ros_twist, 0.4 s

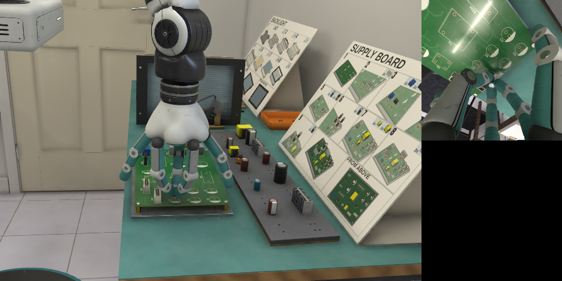R 427 -306 50, 0 -1 -100, -18 -98 1, 6, tips 0 -11 146, 89 -29 145, 7 8 146, -7 9 146, -91 -30 145. Base. Camera 366 -926 376, 17 92 -36, 99 -16 7

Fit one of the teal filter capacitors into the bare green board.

twist: {linear: {x: 0.002, y: 0.000, z: -0.022}, angular: {x: 0.01, y: -0.03, z: 0.00}}
gripper: {position: 0.000}
thumb: {thumb_x: 0.000, thumb_y: 0.000, thumb_z: 0.000}
index: {index_x: 0.000, index_y: 0.000, index_z: 0.000}
middle: {middle_x: 0.000, middle_y: 0.000, middle_z: 0.000}
ring: {ring_x: 0.000, ring_y: 0.000, ring_z: 0.000}
little: {little_x: 0.000, little_y: 0.000, little_z: 0.000}
cmd_vel: {linear: {x: 0.000, y: 0.000}, angular: {z: 0.000}}
